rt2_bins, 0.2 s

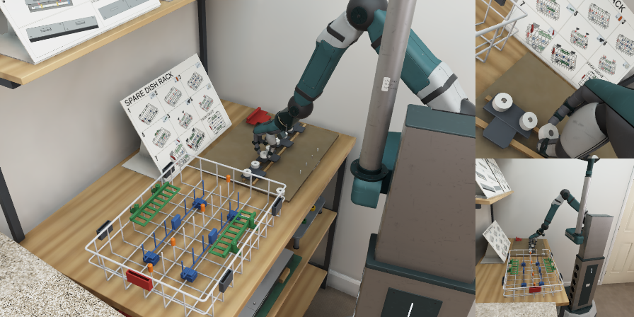R 207 514 74, -1 0 -100, 31 95 0, 11, tips 15 28 124, 15 65 125, 7 44 66. Base. Camera -1062 164 998, 77 27 -58, 33 -94 0

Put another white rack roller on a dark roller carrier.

0 143 135 121 128 128 123 255 129 129 128 128 128 128 128 129 127 128 128 128
